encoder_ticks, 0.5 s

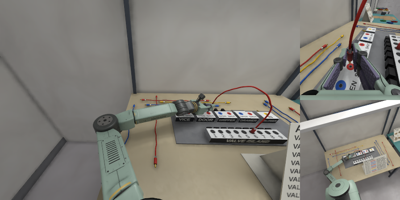R joints -37 87 90 110 118 17 -26, 772 -360 108, 40 -88 -25, -91 -41 -1, 14. Torso joints 617. Base. Camera 244 3 515, 82 2 -57, 3 -100 0
1622,3035,3074,3302,3392,2239,1757,14,617,0,0,2048

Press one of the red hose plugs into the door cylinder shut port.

1614,2991,3068,3312,3433,2236,1756,0,617,0,0,2048
